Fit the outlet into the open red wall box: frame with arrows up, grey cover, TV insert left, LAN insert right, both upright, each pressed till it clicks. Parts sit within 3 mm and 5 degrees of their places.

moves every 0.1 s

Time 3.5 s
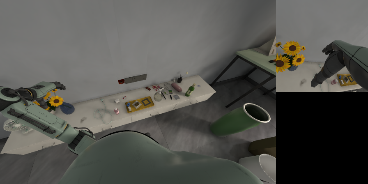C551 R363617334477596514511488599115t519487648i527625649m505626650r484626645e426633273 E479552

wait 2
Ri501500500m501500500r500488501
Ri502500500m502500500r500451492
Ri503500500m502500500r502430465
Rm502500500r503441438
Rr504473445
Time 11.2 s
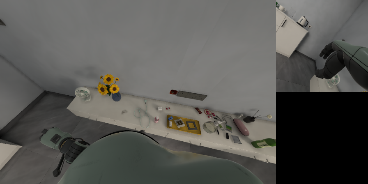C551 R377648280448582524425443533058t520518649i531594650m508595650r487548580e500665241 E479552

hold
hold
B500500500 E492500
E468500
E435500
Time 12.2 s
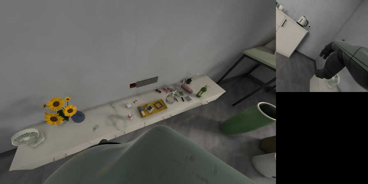C551 R371648200444582489420443484058t520518649i531594650m508595650r487548580e495665240 E444552

hold
hold
hold
hold
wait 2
R497503510495503495500
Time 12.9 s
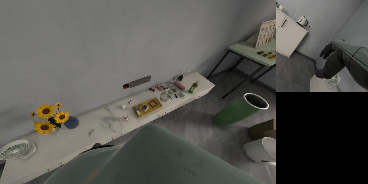C551 R372648193444582486421443480058t520518649i531594650m508595650r487548580e494665239 E441552

R493507521490506489500
R493511531487509485500
R495512537485510484500
R499512541483512484500
R503512543482513484500
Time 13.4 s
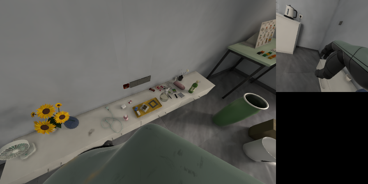C551 R371654207462588473408461503058t520518649i531594650m508595650r487548580e490665237 E441552

R508511545482514485500
R511510546482514486500
R515510547483515487500
R517510548484516487500
R520510549485517488500
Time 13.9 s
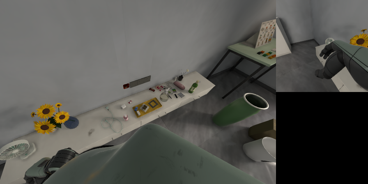C551 R378660234475582448408497540058t520518649i531594650m508595650r487548580e490665236 E441552

R523510550486518488500
R526510551487519488500
R529510553488520488500
R532510553490521489500
R533510551492522489500
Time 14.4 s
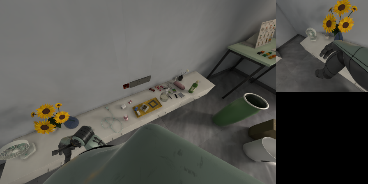C551 R393664262469572438431528567058t520518649i531594650m508595650r487548580e491665235 E441552

R535511549493522489500
R536511549494522490500
R538510548494523491500
R539510547495524492500
R541510545495525493500
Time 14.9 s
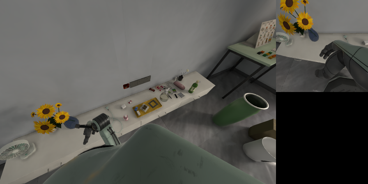C551 R413670289454569445470547583058t520518649i531594650m508595650r487548580e490665234 E441552

R542509544496525494500
R543510543497526495500
R543510541497526495500
R545510540496526495500
R545510539497526495500
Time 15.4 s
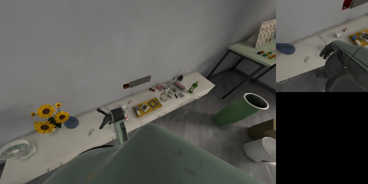C551 R433674311438569462511555583058t520518649i531594650m508595650r487548580e488665235 E441552

R545511539497526495500
R545512538496526495500
R546512538496526495500
R546513538496525495500
R545514537495525493500
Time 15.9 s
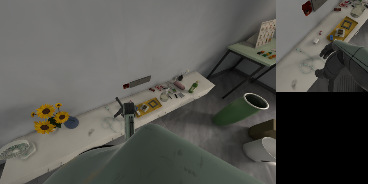C551 R461681335431571491554560559058t520518649i531594650m508595650r487548580e488665243 E441552

R544515537495526492500
R543516537494526491500
R543518535494525489500
R542519533494524487500
R541519531494523485500
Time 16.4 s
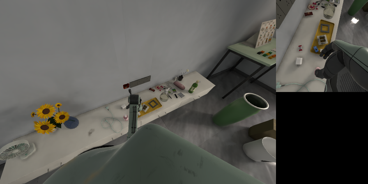C551 R485691355444582511582554519058t520518649i531594650m508595650r487548580e489663259 E441552

R538519528494523483500
R535519526494522482500
R530518524494520483500
R526517521493519484500
R521515518493517485500
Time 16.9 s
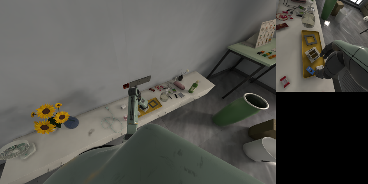C551 R506702368475596516593528477058t520518649i531594650m508595650r487548580e489657278 E441552

R516513515493515487500
R513512513492515488500
R511510510492515490500
R509508506492514492500
R507505502494511494500
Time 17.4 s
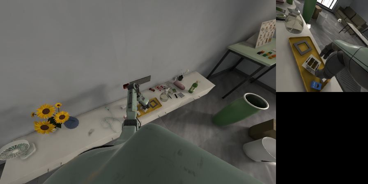C551 R514709373497600504586504449058t520518649i531594650m508595650r487548580e488646297 E441552

R505502500496508496500
R502501499497505498500
R501500500498502499500
R500500500499501500500
hold
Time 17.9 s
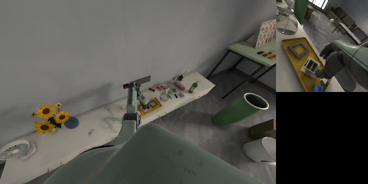C551 R516710373502600499581498441058t520518649i531594650m508595650r487548580e488641303 E441552

hold
hold
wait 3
R502503503
R503507506
R503512507
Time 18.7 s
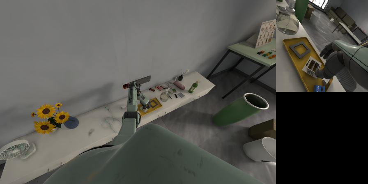C551 R516712375501600499581498441058t520518649i531594650m508595650r487548580e488639305 E441552

R502517505
R501522502
R501526501
R501521500
R500512500
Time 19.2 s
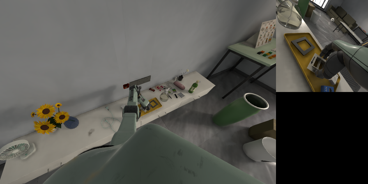C551 R517723376502600499581498441058t520518649i531594650m508595650r487548580e488632312 E441552

R499506500
R499503500
R500503500
hold
hold
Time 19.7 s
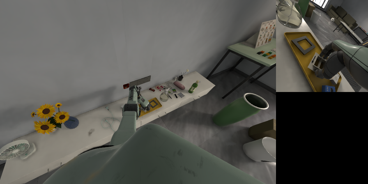C551 R517725376502600499581498441058t520518649i531594650m508594650r487548580e488630314 E441552

R500502499500500500500t500501500i500499500m500499500
Rt500505500i500495500m500496500
Rm500495500
Rt500505500i500495500
Rt500499500i500495500m500495500
Ri500495500m500501500
Rt500503500i499499500m500499500
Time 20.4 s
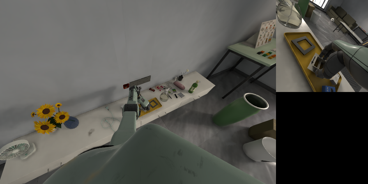C551 R517725376502600499581498441053t519518649i531589650m508590650r487548580e488630314 E441552

Rt501509499i499498499m500498499r500500497
Rt501510499i499497499r500500496
hold
Rr500500496
hold
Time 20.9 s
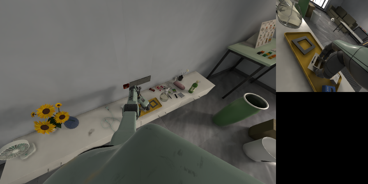C551 R517725376502600499581498441052t519519649i531590650m508590649r487548575e488630314 E441552

Rr500500497
R500501499i500497500r500501497
R500496499
R500489499r500501497
R500483500
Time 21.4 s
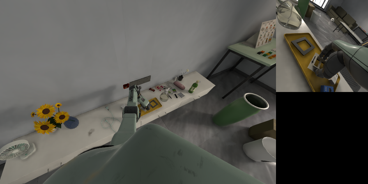C551 R517721376502600499581498441051t519520649i531590650m508590649r487550570e488633311 E441552

R500479500502501501500r500501497
R498478501505502503500
R495480502508502505500
R491480504510502506500r499501499
R487480505512503508500
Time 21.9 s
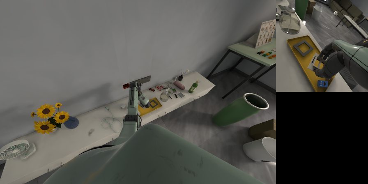C551 R514710378494599513578513439051t519520649i531590650m508590649r486551567e489643301 E441552

R485479507514503509500
R482478507516503510500
R477477508519504513500
R473478508521504515500
R471481507521504516500
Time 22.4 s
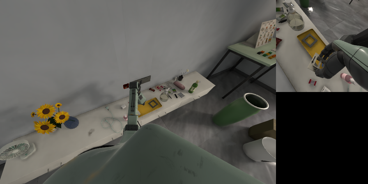C551 R501697383475585546567550445051t519520649i531590650m508590649r486551567e489651288 E441552

R470484506521504518500
R469488506521504519500
R468491506521505520500
R467494505521505520500
R467496505520505520500
